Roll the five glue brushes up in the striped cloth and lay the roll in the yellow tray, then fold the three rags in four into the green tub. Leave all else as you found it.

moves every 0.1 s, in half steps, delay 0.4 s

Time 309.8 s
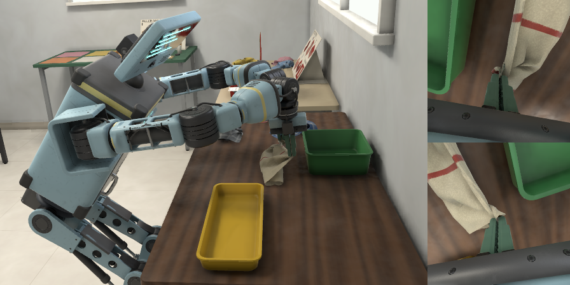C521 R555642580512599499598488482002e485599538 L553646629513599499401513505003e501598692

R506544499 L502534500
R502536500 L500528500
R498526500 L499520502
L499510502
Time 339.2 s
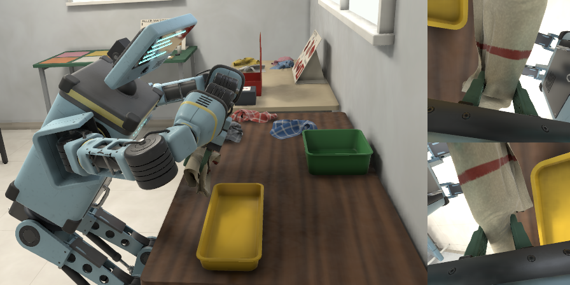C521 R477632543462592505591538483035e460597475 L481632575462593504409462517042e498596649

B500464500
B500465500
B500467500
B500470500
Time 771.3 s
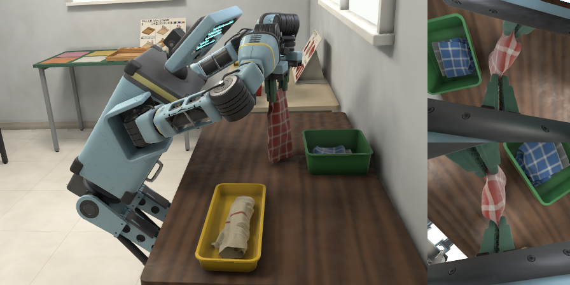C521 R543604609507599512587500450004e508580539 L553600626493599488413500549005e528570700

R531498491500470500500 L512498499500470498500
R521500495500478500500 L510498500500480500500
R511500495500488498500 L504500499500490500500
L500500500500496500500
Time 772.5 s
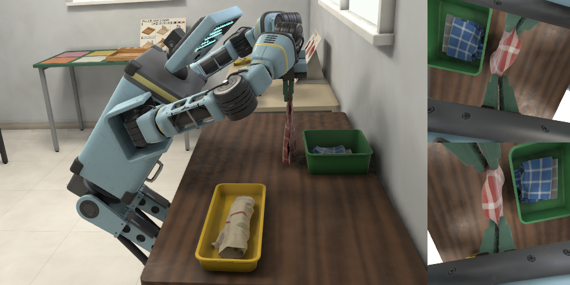C521 R555603605502599514599500489004e510581543 L558599626499599486401500511005e527568700

hold
hold
hold
hold
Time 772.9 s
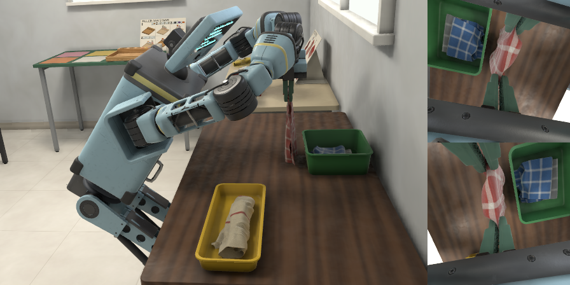C521 R555603605502599514599500488004e510581543 L558599626499599486401500511005e527568700

hold
hold
hold
hold
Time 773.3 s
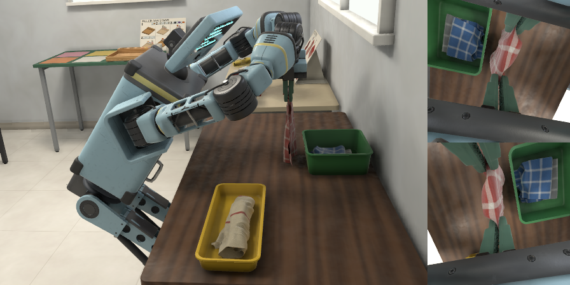C521 R555603605502599514599500488004e510581543 L558599626499599486401500511005e527568700

hold
hold
hold
R512502499 L512502499
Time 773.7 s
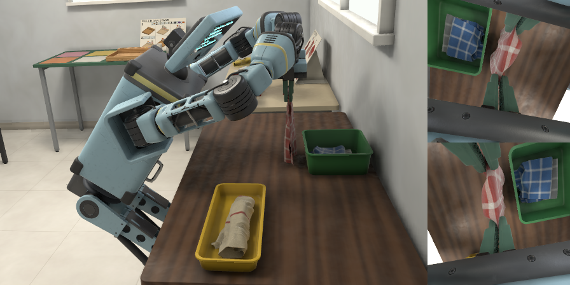C521 R555603605502599514599500488004e510581543 L558599626499599486401500511005e527568700

R526504498 L526504498500500498500
R542506496500500498500 L542508496e500504482
R552508494499500494500 L552510494499498496500
R558508492501500494500 L558510492499498494500
R558510492501502494500 L558512494499500494500
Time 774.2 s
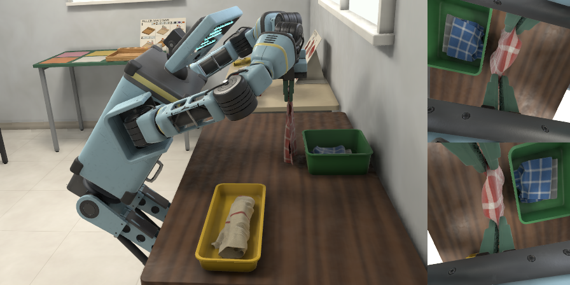C521 R556603605502599514599499488004e510581544 L558599626499599486401500511005e527569700

R556512495498502490500 L558514494500500492500
R556514495497502488500 L558516494499498488500
R554516493499502486500e505500513 L558516494498496484500
R554516493498502484500 L558518494498496484500
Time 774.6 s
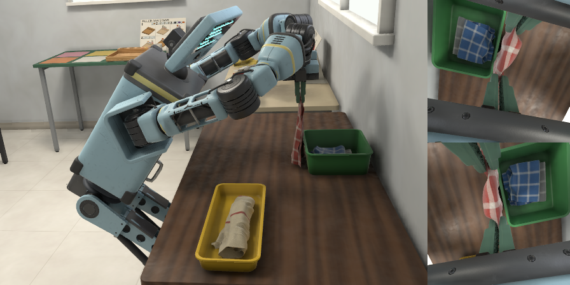C521 R566605604504599514599497488004e513582548 L569601625501599486401503511005e527571694

R554518493498502482500 L556520493498498484500
R552522494498502482500 L556524493498498484500
R550526492498502484500 L556528493498498484500
R548528493498502484500 L554530493498498482500
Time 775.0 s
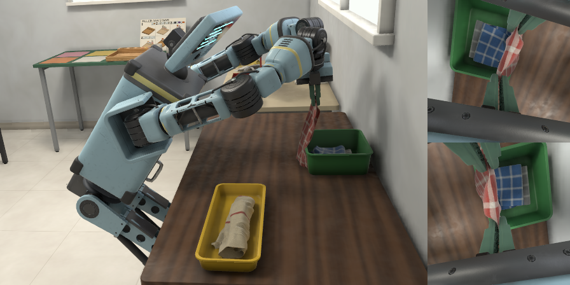C521 R578608603512599513599490487004e515583553 L582604624509598485401511510005e528574687

R548530493498502484500 L550534494498498482500e506516492
R546530495498502484500 L548534495498496484500e502516491
R544536496498502482500 L546536495498496484500
R542536494498502482500 L544540496498498484500
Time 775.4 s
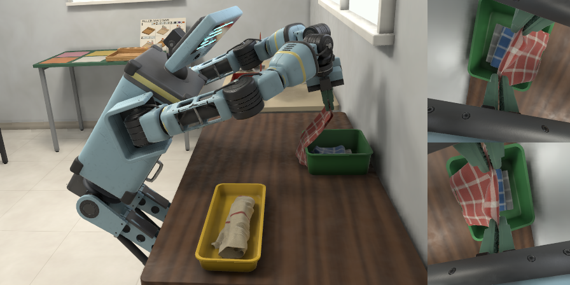C521 R590613601524597511596478485004e516585555 L594609622520597484403522508004e529578682

R540540495498502484500 L542542496498498482500
R538540495498502484500 L540540497498498484500
R530534497499502486500 L532534497499498486500
R521524495500502490500e503508497 L522526497500498490500
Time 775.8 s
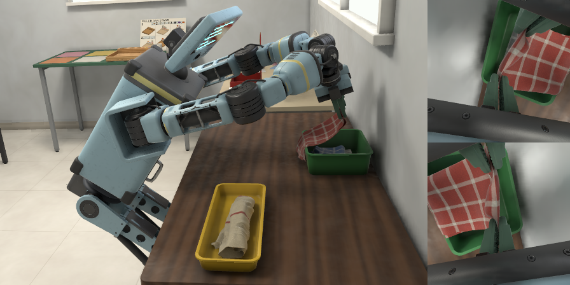C521 R600619600536593509593466484004e518590556 L604617621532593483406534506004e530583680

R510512498 L510512500
R502502500
L500500500
R500500498
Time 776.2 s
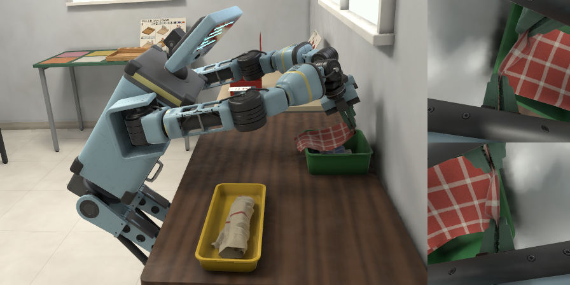C521 R608628600546589507588456484004e519595555 L612625620542589482410544504004e532588680

hold
hold
hold
hold
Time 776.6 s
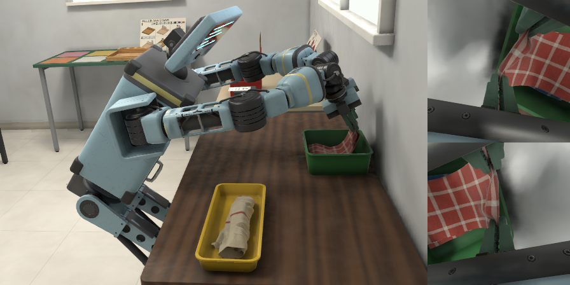C521 R609629599548588507587454483004e519595555 L613627620545588482411546504004e532589680

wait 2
R508490498499502496500 L508490500499498496500
R514482499498502492500 L514482499500498492500
R516476498498502492500 L516478498500498492500
R514478499498500492500 L516480498500498492500
R510486500 L510486498
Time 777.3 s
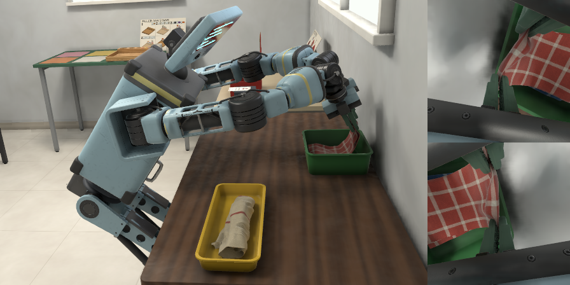C521 R609630599547588507587454483004e519595555 L613627620544588482411546504004e532589680

L504496499
hold
R500498500
hold
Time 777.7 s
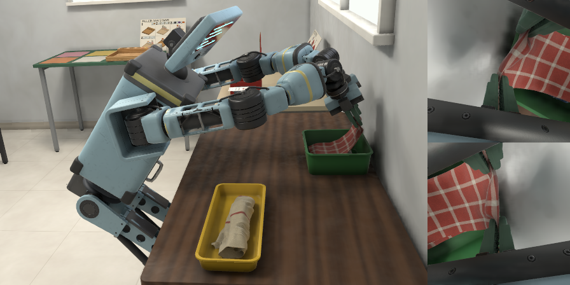C521 R612625599552585506585450483004e519594557 L617623619549585482414550503004e531588678

hold
hold
hold
R494508501 L494506501500500502500
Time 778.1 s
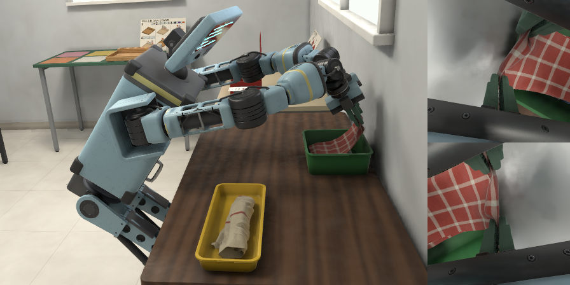C521 R613625599552585506584449483004e519593557 L617622619550585483414551503004e531588677

R488518503500500502500 L486516501499502504500
R484528502501500504500 L476526504499502506500
R478534503501500506500 L470532505500502510500
R474538504502500508500 L466534504503502512500e505496528
R472534505502498508500 L462532503501502514500
R470530505502498508500 L460530503502502516500
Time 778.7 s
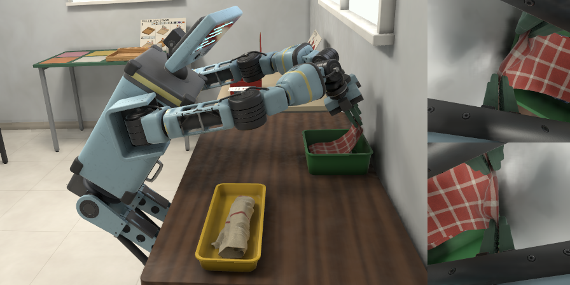C521 R611626599552585506585449483004e519594556 L616624619549586482413550503004e531588679

R470528503502498508500 L460530505502502518500
R470526505502498508500 L460528503502504518500
R470524505502500508500 L458528506503504520500
R470524503500500508500e495500487 L456530506503502520500
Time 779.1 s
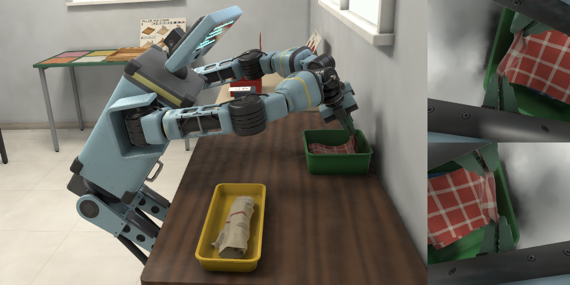C521 R606634600548588507587454483004e518597552 L608631620541589482410543505004e533588686

R468524503500498508500 L458528504503502520500
R468522503502498508500 L458528504503502520500
R470524503501500506500 L460528505503502520500
R476520504501500504500 L468524505502502516500e503506503
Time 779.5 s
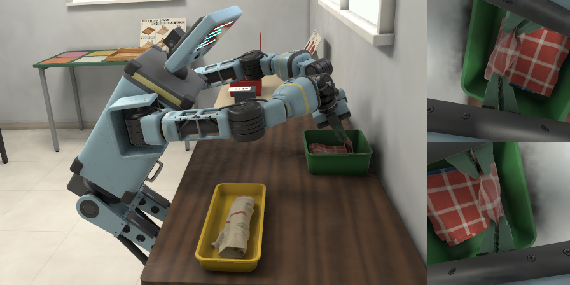C521 R600639601543590508590459483004e517600548 L600637621529594483405530507004e534590690

R482514502501498504500 L478518503501502512500
R490506502 L488508501
hold
hold
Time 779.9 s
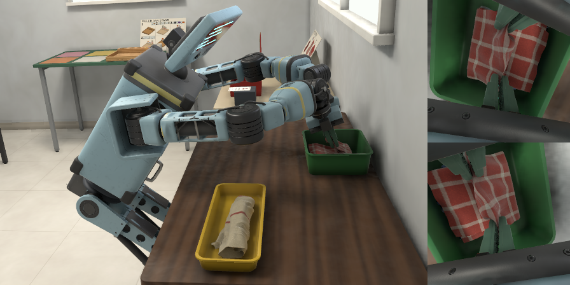C521 R593645601538592509592464483004e516601545 L591643622514598485402516509004e535592692

hold
hold
L500504500500500502500
R500502500 L500506500
